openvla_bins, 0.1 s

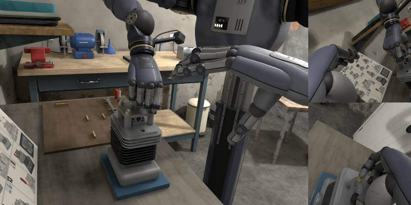R -11 23 573, -7 92 37, 22 38 -90, 1, tips 18 35 105, 18 59 107, 7 43 69, -10 40 62, -21 40 56. L 82 2 343, -57 53 63, 55 81 -18, 96, tips 15 12 123, 21 -106 124, 4 -107 125, -13 -107 121, -28 -103 103. Base. Camera 1286, 7 -93 -36

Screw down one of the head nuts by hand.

128 128 128 125 154 138 0 128 129 128 128 127 128 128 128 126 128 128 127 128 128 127 128 128 128 128 128 128 255 128 128 128 128 128 128 128 128 128 128 128 128 128 128 128 128 128 128
